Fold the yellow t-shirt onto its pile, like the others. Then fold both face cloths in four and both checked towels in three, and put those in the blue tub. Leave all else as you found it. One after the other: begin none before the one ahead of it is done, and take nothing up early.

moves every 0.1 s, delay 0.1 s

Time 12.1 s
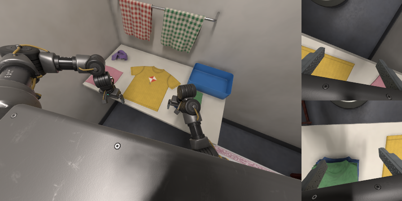C561 R546668325500600500403500525110e561637252 L442664339500600500403500525110e388571329 E515561

hold
E491500
E469499
E437497
E404495
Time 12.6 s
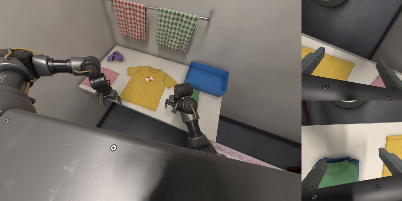C561 R535668329500600500401500514110e559637259 L431664332500600500401500514110e378571315 E508561

E378494
E360493
E356493
E364494
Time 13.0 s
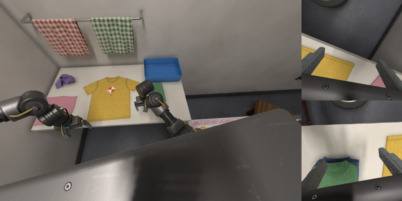C559 R479669331500600500409500459110e536637284 L389664277500600500409500459110e353572235 E476559

E384495
E414496
hold
hold
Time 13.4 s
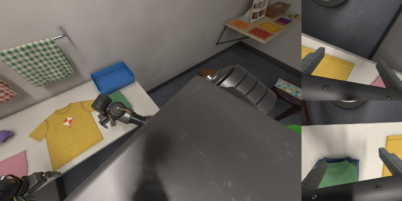C558 R440669312500600500434500425110e512638293 L380665226500600500434500425110e365572172 E452558

hold
hold
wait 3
E502499
E519495
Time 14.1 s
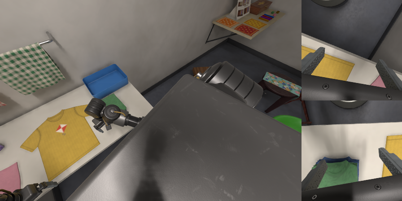C558 R438669310500600500436500423110e510638293 L381665223500600500436500423110e367572169 E450558

E548486
E582476
E611468
E630462
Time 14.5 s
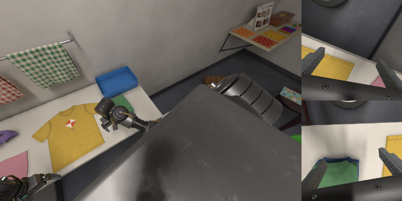C554 R457671322500600500420500439110e524639289 L382666249500600500420500439110e356573200 E463554

E635461
E625464
E601471
E566481
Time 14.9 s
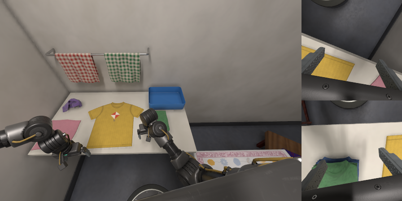C545 R513674330500600500400500491110e551642267 L410669309500600500400500491110e362577280 E495545

hold
hold
hold
hold
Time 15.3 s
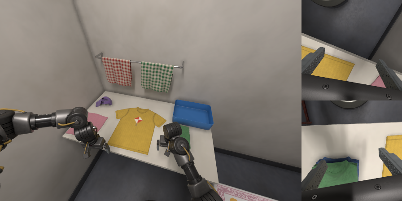C542 R529675326500600500400500508110e557643258 L425670322500600500400500508110e373578303 E505542

hold
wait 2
B506500500
B520500500
B535500500
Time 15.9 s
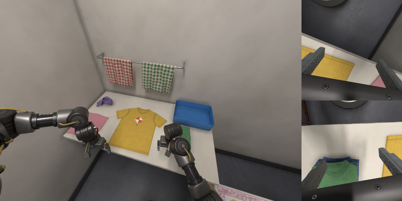C542 R530675327500600500400500508110e558644261 L425670323500600500400500508110e373578306 E505542

B542500500
B540500500
B529500501
B513500502
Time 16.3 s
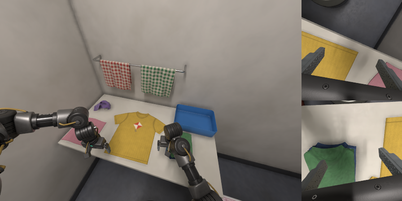C542 R530676325500600499400500508110e557643255 L425671321500600499400500508110e373577301 E505542

B507500510
B514500524
L499498496 B524501541
B533502553
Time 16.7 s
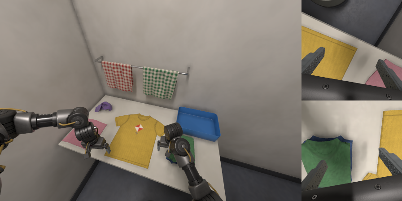C541 R530674328500600501400500508110e556644264 L425669324500600501400500508110e371578306 E505542

R499505510 B540502561
L498503504 B544502566
L498499497 B544503569
R498497495 B542503567
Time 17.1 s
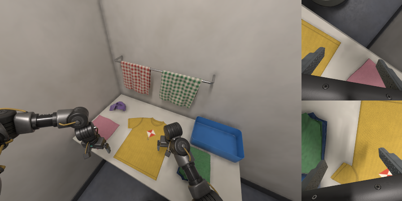C542 R529675326500600500400500508110e555643260 L424671322500600499400500508110e370577299 E505542

B536502557
B530502546
L502500501 B522501533
R502499499 L502499500 B512500516
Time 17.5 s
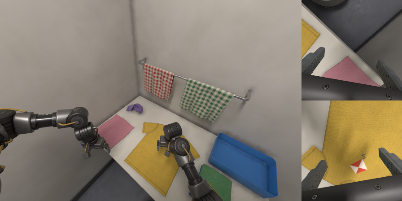C542 R529675326500600500400500508110e557643258 L425671322500600500400500508110e372577301 E505542

R502498496 L502498498
hold
hold
hold
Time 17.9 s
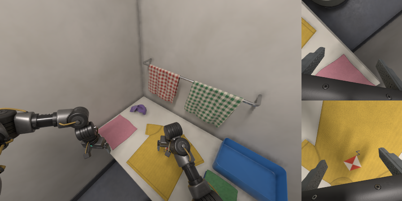C542 R530675327500600500400500508110e557643258 L425670323500600500400500508110e373578304 E505542

hold
E497502
E479514
E452533
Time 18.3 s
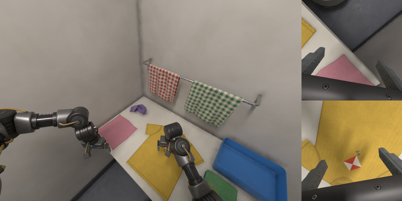C542 R529675326500600500400500507110e557643257 L424670322500600500400500507110e373577301 E505542

E430549
E426552
E446538
hold
